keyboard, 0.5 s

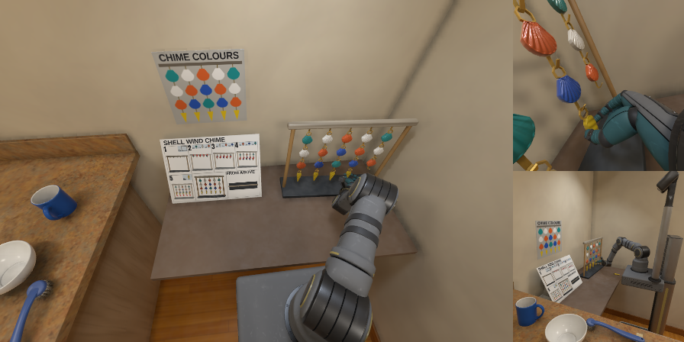R 429 723 612, -5 31 95, 100 -2 5, 9, tips 13 24 104, 13 54 105, 5 37 57. Base. Head -7 49. Camera 820, 0 75 66, 100 0 0

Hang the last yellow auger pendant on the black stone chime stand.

> z10 thumb 0 -7 0 index 0 7 0 middle 0 0 1
